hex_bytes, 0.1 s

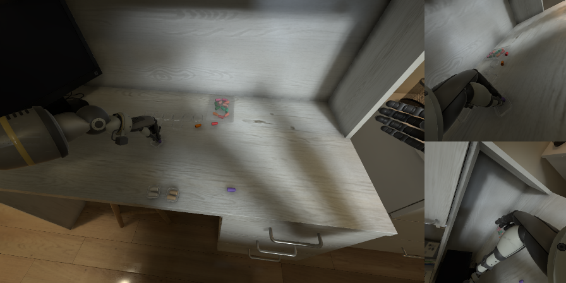R 297 181 200, -90 -11 42, 35 40 85, 81, tips 13 -10 103, 18 89 104, 3 90 105, -11 90 102, -24 88 86. L -187 457 390, 24 97 3, -61 17 -77, 0, tips 11 -32 106, 15 -42 105, 5 -37 60, -8 -34 53, -18 -33 48. Camera 1231, 0 77 63, 100 0 0

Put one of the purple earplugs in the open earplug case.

800800800800800800000800800800800800800800800800800800800800800800800800800800800800FE9800800800800800800800800800800800800800800800
